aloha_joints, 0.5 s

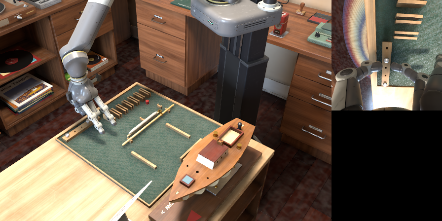R joints 0 67 7 75 -22 45 -114, 694 43 873, 0 0 -100, -39 92 0, 19, tips 0 -23 158, 30 124 157, 0 20 160, -30 125 157. Torso joints 927. Base. Camera 888 1158 1806, -34 -69 -64, -89 46 -2
[0.008, 1.169, 0.118, 1.316, -0.377, 0.782, -1.995, 0.13, 0.000, -0.023, 0.158, 0.030, 0.124, 0.157, 0.000, 0.020, 0.160, -0.030, 0.125, 0.157, 0.927, 0.000, 0.000, 0.000]

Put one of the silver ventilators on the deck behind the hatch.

[0.002, 1.215, 0.114, 1.289, -0.378, 0.759, -1.980, 0.13, 0.000, -0.023, 0.158, 0.030, 0.124, 0.157, 0.000, 0.020, 0.160, -0.030, 0.124, 0.157, 0.927, 0.000, 0.000, 0.000]
